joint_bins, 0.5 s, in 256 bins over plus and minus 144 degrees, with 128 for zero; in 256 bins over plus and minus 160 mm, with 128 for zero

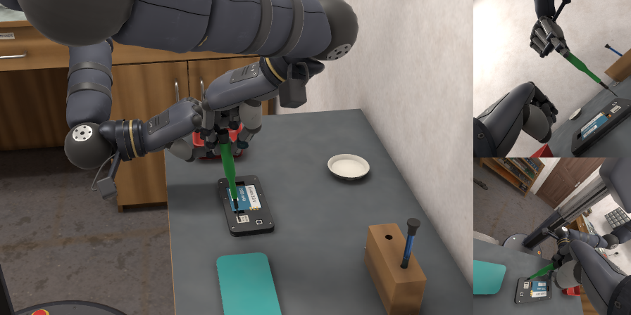R joints 71 32 -96 74 115 -91 -134, 450 -161 1030, -4 14 -99, -98 17 7, 0, tips 11 42 123, 16 65 126, 6 45 63, -10 42 56, -22 42 51. L joints 16 -1 -86 65 -80 -91 103, 440 -47 961, 84 23 -49, -52 3 -86, 0, tips 21 -44 81, 17 -48 124, 6 -44 74, -10 -40 66, -23 -38 60. Torso joints 921. Base. Camera 509 -868 1489, -6 83 -56, 100 7 -1

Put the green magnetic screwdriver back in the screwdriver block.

128 128 128 128 128 128 128 0 130 129 127 128 128 128 128 128 128 128 128 128 128 128 128 128 128 128 128 128 128 128 0 128 128 128 128 128 128 128 128 128 128 128 128 128 128 128 128 128 128 128
